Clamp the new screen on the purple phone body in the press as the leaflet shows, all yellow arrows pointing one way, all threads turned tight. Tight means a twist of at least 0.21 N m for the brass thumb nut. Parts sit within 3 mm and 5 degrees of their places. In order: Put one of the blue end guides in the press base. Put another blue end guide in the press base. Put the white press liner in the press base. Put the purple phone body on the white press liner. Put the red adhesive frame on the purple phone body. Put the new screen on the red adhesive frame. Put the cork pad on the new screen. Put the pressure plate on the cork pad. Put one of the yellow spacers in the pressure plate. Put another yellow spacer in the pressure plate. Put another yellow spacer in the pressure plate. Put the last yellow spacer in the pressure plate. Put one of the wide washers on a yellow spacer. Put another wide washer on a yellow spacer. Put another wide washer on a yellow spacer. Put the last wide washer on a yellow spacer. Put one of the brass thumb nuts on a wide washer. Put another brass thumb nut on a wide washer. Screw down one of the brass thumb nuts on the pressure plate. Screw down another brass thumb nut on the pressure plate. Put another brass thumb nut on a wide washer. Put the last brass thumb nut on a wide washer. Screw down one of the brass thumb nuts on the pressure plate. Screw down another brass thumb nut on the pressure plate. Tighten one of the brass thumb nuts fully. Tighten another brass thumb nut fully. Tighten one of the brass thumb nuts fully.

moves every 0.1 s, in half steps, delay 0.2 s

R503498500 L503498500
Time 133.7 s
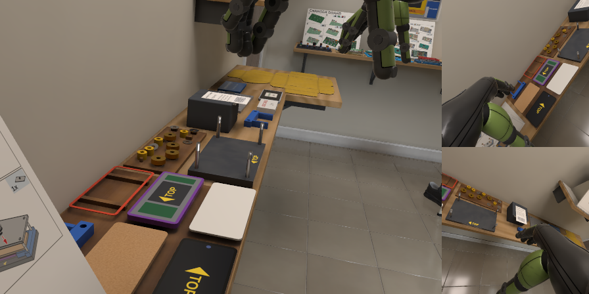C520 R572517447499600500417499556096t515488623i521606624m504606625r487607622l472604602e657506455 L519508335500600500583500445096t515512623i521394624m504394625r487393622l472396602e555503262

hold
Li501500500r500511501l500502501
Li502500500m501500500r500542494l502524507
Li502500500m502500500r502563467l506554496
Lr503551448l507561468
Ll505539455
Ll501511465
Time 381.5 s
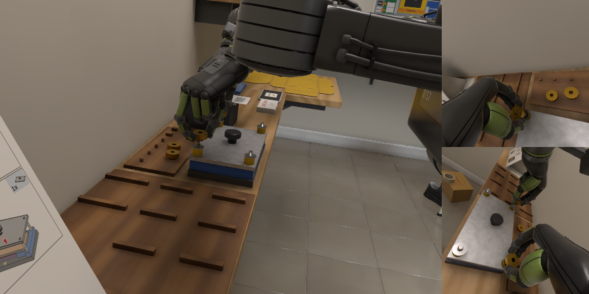C520 R503559468497600496455495411020t516527624i524562625m506563625r490543556l478542551e575510533 L494558422500600500588500547019t515471624i524439625m506436626r490457556l478458551e516505358

L500502500496500499500
L499506501494500497500e502490516
L500508500494500497500e502486513
L500506497e502488507
L500508497e501488504
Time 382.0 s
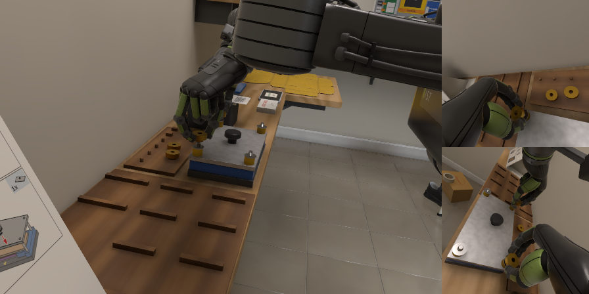C520 R503559468497600496455495411020t516527624i524562625m506563625r490543556l478542551e575510533 L494559422501600497588501547019t515471624i524439625m506436626r490457556l478458551e516504360

L501508499e501490501
Le501492501
hold
L501498499
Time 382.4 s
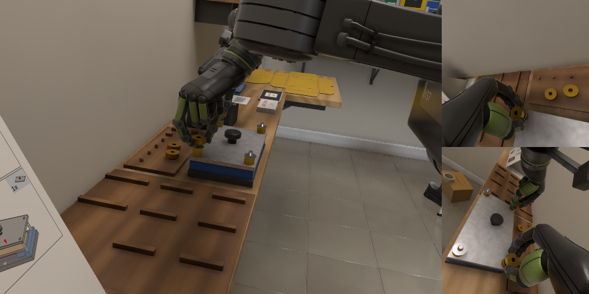C520 R503559468497600496455495411020t516528624i524563626m506563625r490543556l478542551e575510533 L493561422501600496588501547019t515471624i524439625m506436625r490457556l478458551e516501361

Lt500489497i499504499m500507497
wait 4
R500500497504506499500t500512497i499493498 L501498496504506501500t500487497i499506499m500508497
R500500497510518496500m500495498 L501496493509516503500t500486496i499506498
R500500497507542496500t500513497 L501496493507540501500
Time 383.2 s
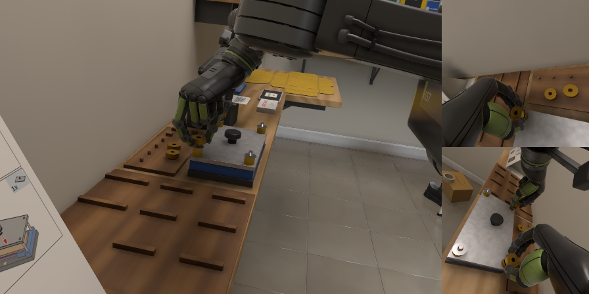C520 R503559468497600496455495411020t516528624i524563626m506563625r490543556l478542551e575510534 L493561422501600496588501547019t515471624i524438625m506436625r490457556l478458551e516501361

R499502499501564499500 L501498496503564500500
R500500500500572500500 L500498497501576501500
R500500500500574500500 L500498497501578501500
R500502500501576499500 L500498497500578500500e512502431
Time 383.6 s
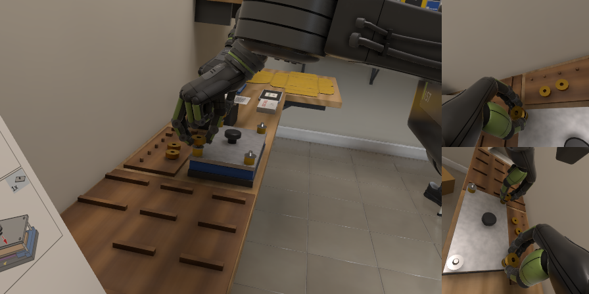C520 R503559468499600500431499428020t515528624i524562625m506563625r490543556l478542551e577506534 L494561422501600500598499521019t516471624i524439625m506436625r490457556l478458551e516501352

R500500500500578500500 L500498497500582500500
R500500500501584501500 L500498497500588500500e517502436
R500500500501588501500 L500498497500592500500e519494443
R500500500500584500500 L500498497501586501500
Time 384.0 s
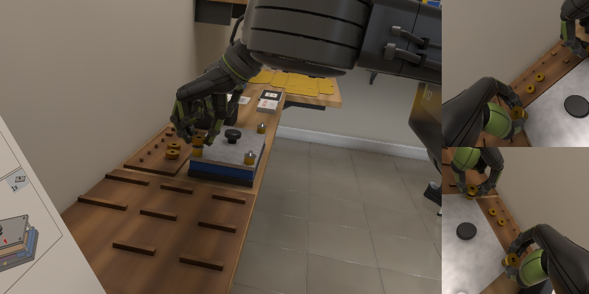C520 R503559468499600499403499475020t515528624i524562625m506563625r490543556l478542551e576503533 L494561422501600499593499463019t516471624i524439625m506437625r490457556l478458551e518502337

R500500500500578500500 L500498497503578500500
R500500500501574499500 L499498499503576500500
R501500501501572499500t503514496 L500498500501576501500
R501500501501572499500 L499498501500576500500e492554511
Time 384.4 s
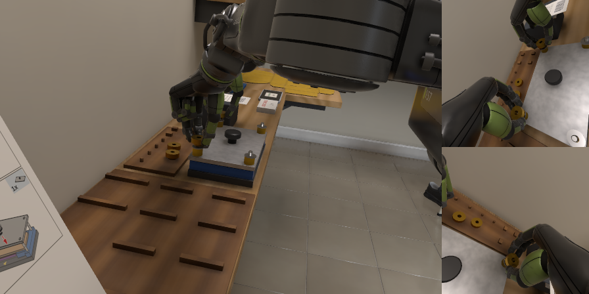C520 R503559468498600500407498536020t514527624i524562625m506563625r490543556l478542551e565502526 L495561422501600499552499415019t516471624i524438625m506436625r490457556l478458551e521502328

R501500501500574497500e452494446 L499498501500576500500e486578526
R503502500500580497500e455466434 L500498500501584499500t497486496i499505499
R503502500500590497500t503512497e458440420 L500498500501594499500t497487496m500506497
R503500500501572499500t501505499i499497499m500498499e472446437 L501498501501576499500t499494499i500502500m500503499
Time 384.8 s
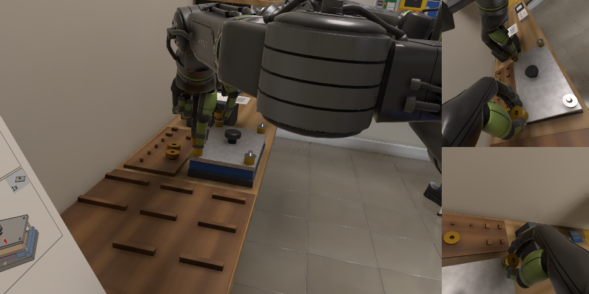C520 R502559469498600500439499579020t514527624i524562625m506563625r490543556l478542551e555501515 L494561422500600499499499400019t517472624i524439625m506437625r490457556l478458551e520513330

R503500500500540500500t500499500i500501500m500501500e487472465 L501498501501542499500t500501500i500500499m500499500
R503500500499512499500t500497500i500503500m500503500e497484486 L500498503500512500500t500503500i500498499m500498500
R503500500499494499500t501496500i500505500m500504500 L501498501499496501500t500504500i500496500m500496500
R501498499500462500500t501495500i500508500m500506500r500499502l500499501e514482514 L501498501499466501500t499505500i500492500m500494500r500501502l500501501
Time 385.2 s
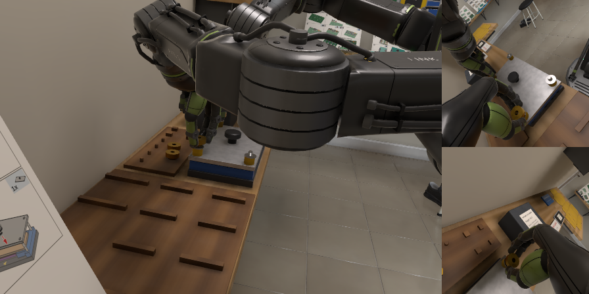C520 R502559469499600501484499599022t514526624i524562625m506563625r490543556l478542551e549491503 L494561422501600499450500414020t517472625i524438626m506436625r490457556l478458551e517517341

R501498499500428500500t501498500i500506500r500500504l501498506 L501498501500434500500t498503499r500502506l501502505
R504496499500412500500t501500500r500499504l500499504 L503496500501416501500t498501500i500496500r500501504l500502504
R504498499500410500500r500498506l500499503 L503496500501414501500r500503504l501502504
R501498499500410500500r500499504l500500502 L503496500501416499500r500502504l500501504
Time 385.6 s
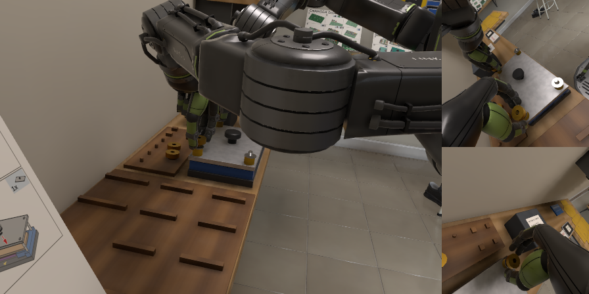C520 R502560469499600501450499587033t515522624i524570625m506570625r490543559l479540554e554488510 L494561422501600499480499402033t516478624i524430625m506430625r490459560l478460554e519515332

R500498500500414500500 L501498501501418499500
R501498501499416501500r500500502 L500498500500420500500e501490496
R503498500499414501500l500500502e560514556 L500498500500418500500r500499502l501500502
R503498500499410499500 L500498500500412500500
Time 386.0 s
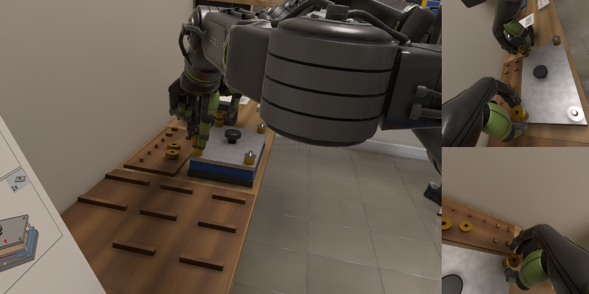C520 R502560468499600501411499545033t515523624i524571625m506570625r490541563l478540556e563490520 L494561422501600499534499406033t515477625i524429625m506430625r490461564l478461558e521511327

R501496499499412499500r500499501 L500496500501414501500
R500498500497422500500r500499501l501500501e533506524 L501498499501426501500
R500498500499432501500 L501498499500434500500
R500496500499436501500 L500498497497436500500
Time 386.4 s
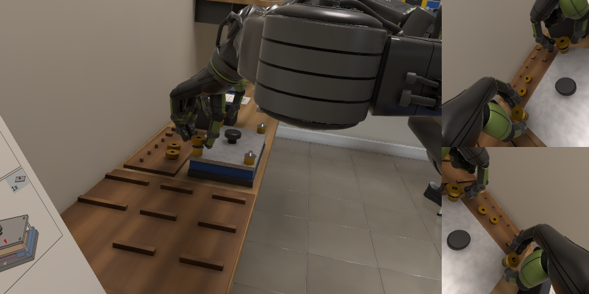C520 R503560468500600501402500481033t515523624i524571625m506570625r490541565l478540558e574493530 L494561422501600500583500444033t515477625i524430625m506430625r490460566l479461560e520510332

R501498499500436500500l500499501e503536511 L500498497497438500500
R500498497499434501500e490562507 L501498499499438499500
R501500499500440500500t500507500i499495500m500496500e487566504 L501500499500444500500t500494500i500504500m500505500
R503498500500460500500t500510500 L501500499500462500500
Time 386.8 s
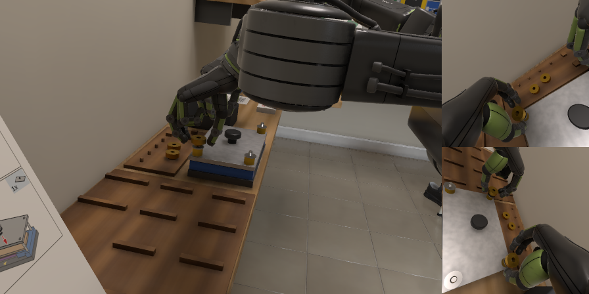C520 R503559468499600500423499436033t515523624i524571625m506570625r490540566l479539559e577496532 L494560422500600500599500489033t515477625i524430625m506430625r490460566l479461560e517509342

R503498497500480500500t500504500i500495500 L503500497499482499500t500494500i500504500m500505500
R501496496500498500500t500497500i500495500m500496500 L501498496500500500500t500500499i500504500m500505500
R501498496500516500500i500495500m500496501 L501498496500516500500i500504500m500504500
R500498497500542500500t500498500m500496501e514474505 L500498497500542500500t500498499i500502500m500501500
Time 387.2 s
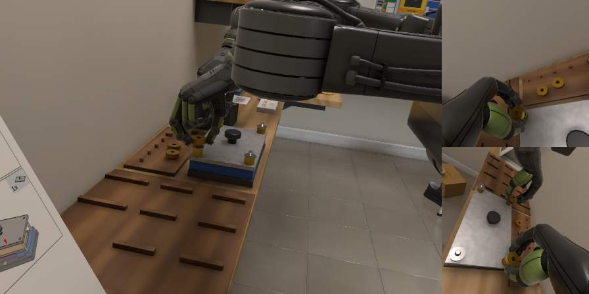C520 R503560469499600500446499416024t515528625i523566625m506566625r490540566l478539560e575505533 L494561422500600500598500518025t515474625i524433625m506434625r490460566l479461560e516510350

R501498499501562501500t500505499i500499499m500500499 L501498499500562500500t500491498m500501499l500500499
R503496500501570501500t501511498i499497498m500499498r500501498l501501498 L504498499500570500500t500485497i499502499m500503498r500500497l500500497
R501498499500570500500t501515497i499495498m500497498r500500497e499494499 L503498500500572500500t501483496i499504498m500505498l501500497e513500440
R499498499500570500500i499493498m500494498l501501497 L500496500501570501500t500485497i499506498m500506498r500500497
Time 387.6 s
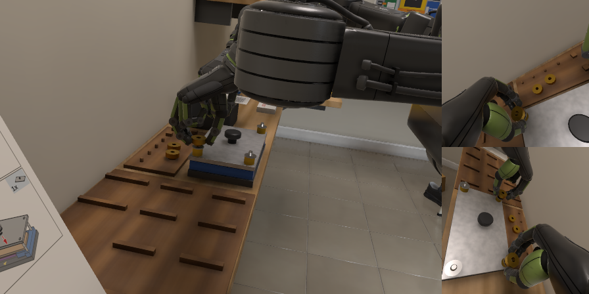C520 R503560468499600500425499433023t515525624i524563626m506563626r490540566l478539560e577500533 L494561422500600500600499491023t515474624i524436625m506436625r490460566l479461560e517510343

R499496499500574500500r500500497 L500496500503572500500r500500497l501499497
R499496499500578500500t502513497m499493498r500500497l500500498 L500498500501578499500e515492459
R500496500499582501500r500500497l500500498 L501498501500582500500r500500497
R500496500500584503500r500500497l500500498 L501498501501582501500r500500497l500500498
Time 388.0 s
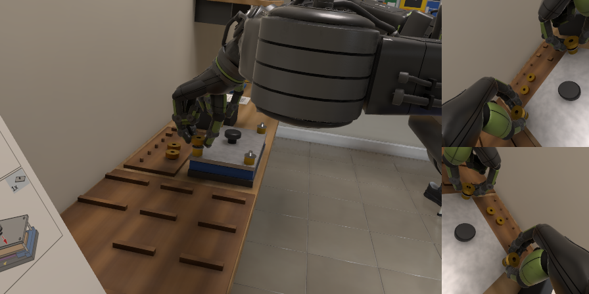C520 R503560468499600500402500480020t514528624i524562625m507564625r490540563l479540557e575499532 L494561422501600499581499441020t516471624i524436625m506436625r490460562l479461556e520510332

R500496500501582501500 L501498501503582500500
R500496500501582499500r500501497l500501498e440488444 L501498501501582499500t499486496r500499498l500500498
R501498501500584500500 L501498501501584499500e491540527
R501498501500586500500 L501498501501586499500e487554545
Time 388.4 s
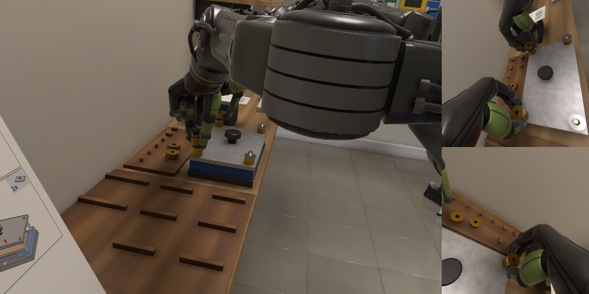C520 R503560468498600500408498540020t514528624i524562625m506563625r490540559l479540554e564498524 L494561422500600499532499405020t516472625i524436625m507437625r490460559l479460553e521511327

R501498501500590497500t503514496r500501499l500501498e449492434 L504498501500590500500r499499499l500499499
R501498501500594497500t503513497e455462423 L504498501500594500500t498487496
R503498500501574499500t501506499i499497500m500497499l500500499e471454435 L504498501501574499500t499494498i500503499m500503499
R503496500500542500500t500499500i500501500m500501500r500499501l500499501e485466458 L504498501501542499500t500501500i500499500m500499500r501501501l500501501
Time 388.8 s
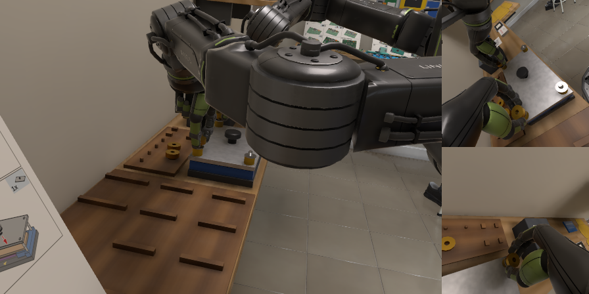C520 R502560468499600500451499587020t514528624i524562625m506563625r490541557l478541552e553497511 L494561422500600499469499405020t516471624i524436625m507437625r490459558l479460552e519519336

R503498500500518500500t500498500i500503500m500502500 L504498501499518499500t500502500i500498500m500498500
R503498500t501496500i500504500m500504500 Lt500504500i500496500m500496500
Rt501495500i500506500m500506500r500500502l500500502 Lt499505500i500495500m500494500r500500502l500500502
Rt501497500i500505500m500505500r500500502l500500503 Li500497500r499501502l501501503
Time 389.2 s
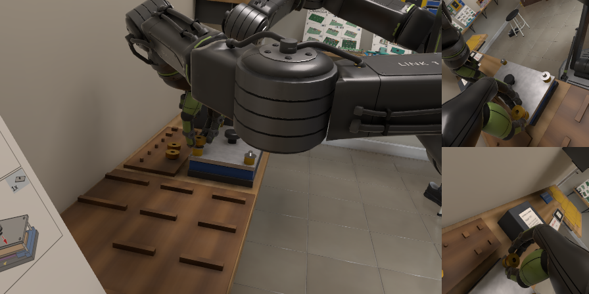C520 R502560469498600501485499599023t514526624i524563625m506565625r491541558l478541552e548490502 L494561422500600500437500422023t516473625i524435625m507435625r491459558l478460552e517519345

R503498500t500499500i500504500r500501504l501499503 Lt499501500i500498500r499499504l501501503
Rt500501500r500500504l500500502 Lr499500504l501501503
R503498500500498500500l500500502 Lr500501503l500500502
R501496499500494500500l500500502 L503498500500494500500r500501503l500500502
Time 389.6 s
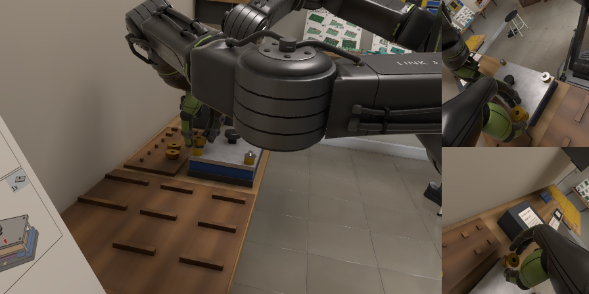C520 R502560469499600501486499599033t515522624i524569625m506571625r491541560l478540555e548490502 L494561422501600499437500422033t516478625i524430625m507430625r490460560l479461555e517519345

R500494500500482500500r499500502 L503496500500480500500r500500502l500500502
R500496500500452500500r499500503l501499503 L501498499499448501500
R501496499500422500500r500500502e535488548 L500498500499420501500r500499501
R503496500500410500500 L501498499501410501500r500500501l500499501
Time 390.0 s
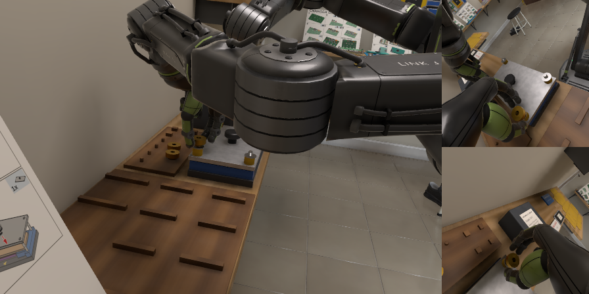C520 R502559469499600501479499598032t515523624i524570625m506571625r490540563l478540557e549489503 L494561422501600499442500418032t515477624i524430625m507429625r490460564l479461558e517520344

R503498500500408500500r500500501e550496563 L503496500501410501500r500500501
R501498499499410501500 L501496501501412501500
R500498500499414501500 L501496501503414500500
R501498501500416500500e556512557 L500498500501414499500e501492493
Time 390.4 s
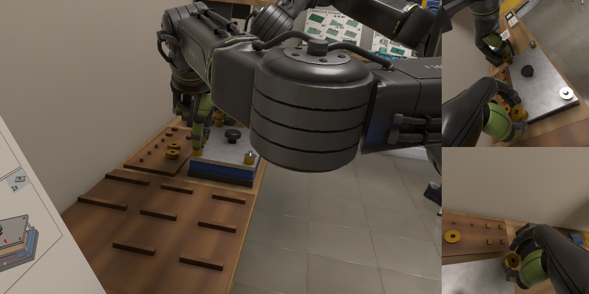C520 R502559468499600501426499567032t515523624i524570625m506571625r490540566l479539560e558487514 L494561422500600499502499400032t515477624i524430625m507429625r490460566l478461559e520517330

R501498501500414500500 L500498500500412500500
R501498499499412501500e553510543 L500498500500410500500
R503500500499418499500e539500526 L500498500500418500500
R500498500499430499500 L501496499500428500500
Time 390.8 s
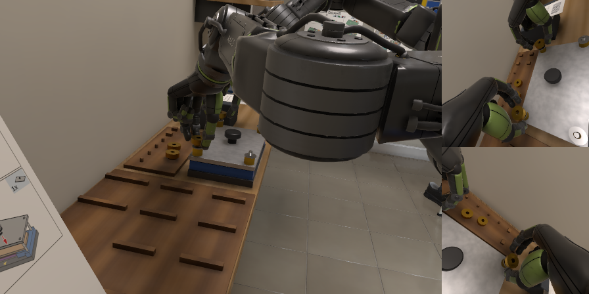C520 R502559468499600501400499508032t515523624i524570625m506571625r490540566l479539560e570490526 L494561422501600499561499421032t515477624i524430625m507429625r490460566l478461560e521514328

R500496500499436501500 L500498497499434501500
R501498499499436501500 L500498497499436501500
R500498497499436501500e497552511 L501498499500434500500
R500498497500434500500e492574511 L501498499499434499500
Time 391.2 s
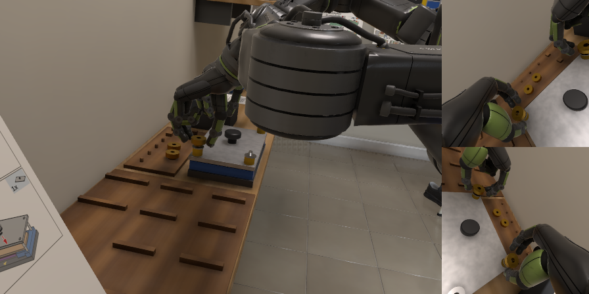C520 R503559468499600500411499454032t515523624i524570625m506571625r490540566l479539560e576491531 L494561422500600500594500466032t515477624i524430625m507429625r490460566l478461560e518513337

R503498500500444500500t500505500i500496500m501495500 L501500499499444499500t500495500i500509500m500505500
R503496500499464501500e492534500 L503498497500464500500
R503498497500484500500t500505500i500496500m500495500 Lt500495500i500504500m500505500
R503498497500500500500t500500499i500496500m500495500 L503498497497502500500t500501500i500502500m500505500
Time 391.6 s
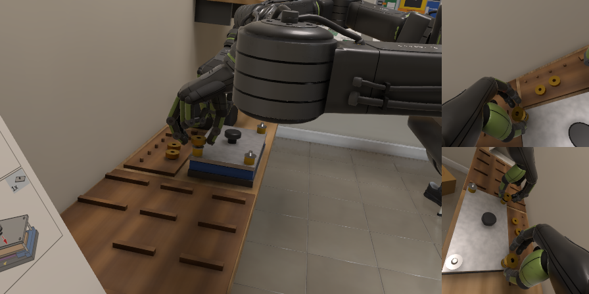C520 R502559468499600500440499420031t515524624i524569625m506570625r490540566l479539560e575502533 L493561422500600500599500511030t515476624i524432625m507430625r490460566l478461560e516514348

R501498496501520501500t500499500i500496500m500495500 L501498499499520499500t500496499i499502500m500501500
R500498497501546501500t500503500i500501500m500500499e511472503 L501498499500544500500t500491498i499505499m500503499r500499498l500500498
R501498499500562500500t501509499i500499500m500499499r500500499l500500499 L501498499500562500500t501486496i499506498m499504497r500500497l501500497
R501498499500568500500t501514497i499497499m500497498r500500497l500500497e507482501 L501498499500568500500t500489497i499504498r500500497e512496439
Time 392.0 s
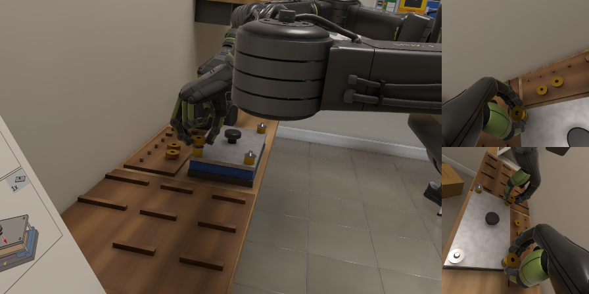C520 R502559468499600500437499422024t515525624i524564625m507563626r490540566l479539560e576501533 L494561422500600500600500507022t515474625i524437625m507435626r490460566l478461559e516514346

R501498499500570500500t502516495i499494498m500495498l501500497 L500498497501570501500t499489497i499504498r500500497l501499497
R500496497500570500500t503514496m499495498r500500497 L500498497503570500500t499488497i499505499m500505499r500500497
R499496496500574500500t504514496i499493498m499493498r500500497l501501497 L500498497501574499500r500500497l500500498
R499496496500580500500 L500498497500582500500t498488497r500500497l500500498e515488456
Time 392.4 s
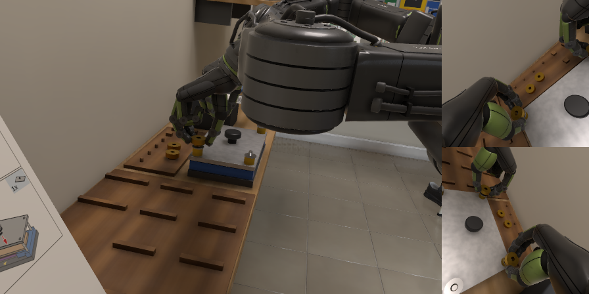C520 R503559469499600500410499456020t513529624i524564625m507563624r490540564l479539557e577499533 L494561422500600499593500464019t517472624i523438625m506436624r490460563l479460556e518514337

R499496496501586501500m500495498r500500497l500500498 L500498497501586501500i499505498m500505498l500500498
R499496496501586501500r500500497l500500498 L500498497503586500500r500499497l500499498
R499496496500586500500e438488446 L499498499501584499500
R499496499500586500500t505515496r500501497l500501498 L499498499501586499500
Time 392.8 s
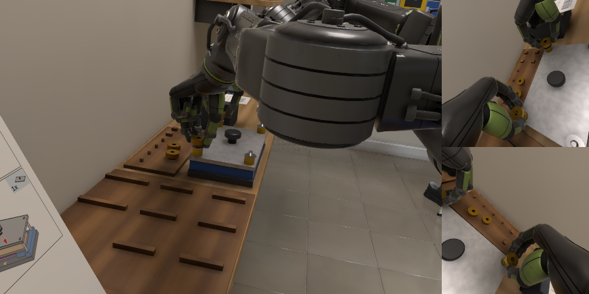C520 R503560469499600500401499514019t513529624i524563625m506561624r490540561l479540555e570497528 L494561422500600499557499418019t517472624i523439625m506436625r490460559l479460553e521513328

R499496499503588500500 L500498500503588500500t497488496r500499499l500499499e491540533
R499496499501590499500 L500498500503590500500e485550555
R499496499501594499500r500501499l500501499e449480426 L500498500500594500500
R499498499501590499500t504512497i499496499m500496499e459454419 L500498500500590500500t497491498i500504499m500503499
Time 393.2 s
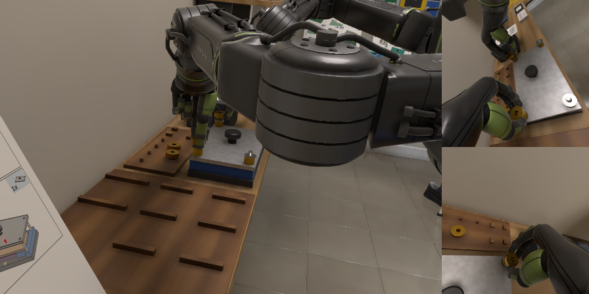C520 R503560469499600500435499576019t513528624i524563625m506562624r490541557l478541552e554496513 L494561422500600499489499401019t517471624i523439625m506436625r490459557l478458552e519521334

R499496499501562501500t502504500i500499500m500499500 L501496501501562499500t499497500i500501500m500501500
R499496499500530500500t500499500i500501500m500501500r500499500l500499501e490486473 L500496503501530499500t500501500i500499500m500499500
R500496500499506499500t501497500i500503500m500503500 L500498503500506500500t500503500i500497500m500497500
R501496499500486500500t502495500i500505500m500505500 L501498501500488500500t499504500i500496500m500496500
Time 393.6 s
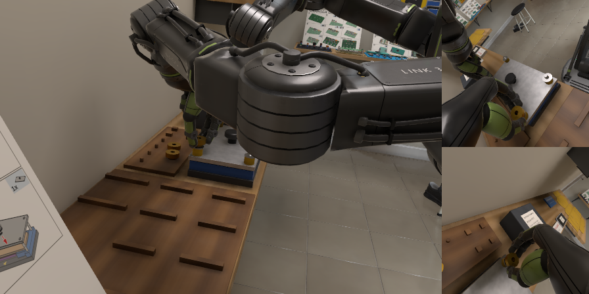C520 R503559469498600501481499598020t511528624i523563625m506562625r490542557l478542551e549490503 L494561422500600499441500419020t516472624i524438625m506436625r490458557l478458551e517522344

R501498499500452500500 L503498500499454501500m500496500
R501498499501422499500r500500501 L503498500499422501500
R504496499501410499500t501499500i500502500m500502500r500500504l501499502e542490557 L501496499500410500500i500497500r500501502l500502502
R504498499500410500500t502500500m500502500r500499504l501498503 L503496500501410499500t499500500i500497500m500499500r500501506l500501503
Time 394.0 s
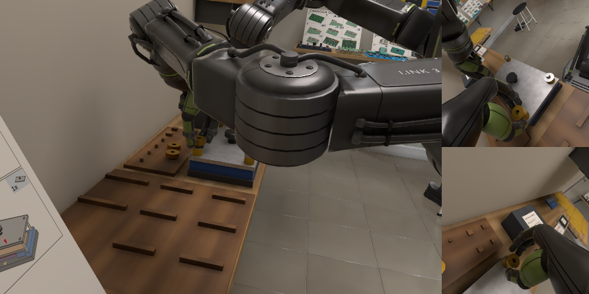C520 R502559469499600500469499595029t513523624i524568625m506567625r490541557l478540552e551489505 L494561422500600499451499413028t517476624i524434625m506432625r490458557l478458551e518522341

R500498500499410501500r500500506l501499505 L503498500501410501500i500497500l501502505
R501500501500412500500m500502500e558508561 L501500501500412500500t499500500
R501498501500414500500r500501503 L500496500501412499500m501499500r500500502l500500502e503492491
R501498499499412501500r500500502l500500502 L500498500500410500500r500500502l500500502
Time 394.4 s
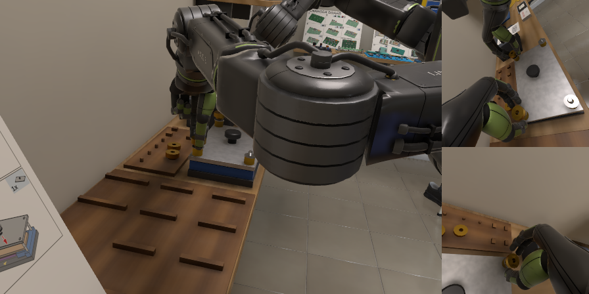C520 R502559468499600501416499554032t514523624i524570625m506569625r490540561l479539555e561488518 L494561422500600499516499401031t516476624i524431625m506431625r490459562l478460555e521520329

R503498500499412501500e553510543 L500498500501410501500
R503500500500418500500r500500502 L500498500501418501500r500500502l500500502
R500498500499428499500l500500501 L500496497500426500500
R500498500499436499500e514506511 L500498497499432499500r500500502l500500501
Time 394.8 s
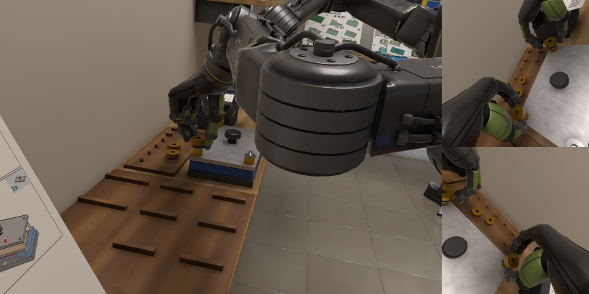C520 R503560468499600501400499491032t515523624i524570625m506571625r491540565l479539559e573490528 L494561422501600500573499432031t515476624i524430625m507430625r490459564l479460558e520518330

R500496500499438501500 L501498499497436500500
R501496499499436501500e499552513 L501498499497436500500
R501498499500434500500e495576514 L501498499500434500500
R503500500500442500500t500505500i500496500m500491500e487566504 L501500499500444500500t500495500i500504500m500504500e492500554
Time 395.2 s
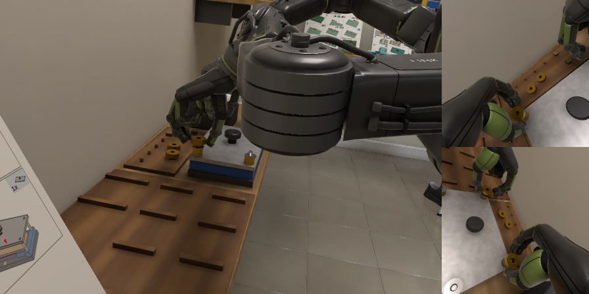C520 R502559468499600500417499444033t515523624i524570625m506571625r490541566l479539560e577491531 L494561422500600500597500477032t515476624i524430625m507430625r490459566l478460559e518518340

R501498499499464501500 L503500497499464499500e495490534
R503496497501482501500t500505500i500496500m500496500 L503498497497482500500i500504500m500504500
Rt501500500i500496500m500497500 Lt500501500i500504500m500504500
R501498496t500499500i500496500 L501498496500500500500i500504500m500504500
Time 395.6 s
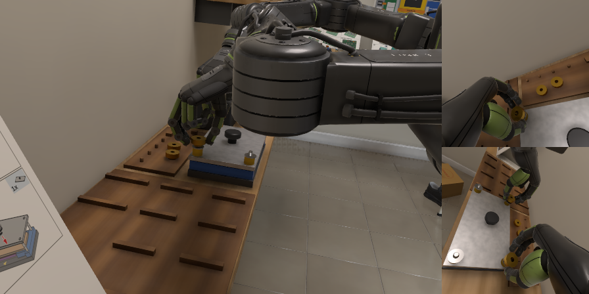C520 R502559468499600499445499417025t515526624i524567625m506564625r490541566l479539560e575504533 L493561422500600500599500516026t515474625i524433625m507433625r490459566l478460559e516517350

Rt501502499i500501500m501500500 L500498497t500499500i500499500m499500500
Rt501508498i500500499m500500499r500500499l500500499 Lt500492498i499500499m499501499r500500499
Rt501510498i500499499m500498499r500500497l501500497 Lt501487497i499503499m500503498r500500497l501500498
Rt501508499m500498500 Lt501484496i499505499m500505498
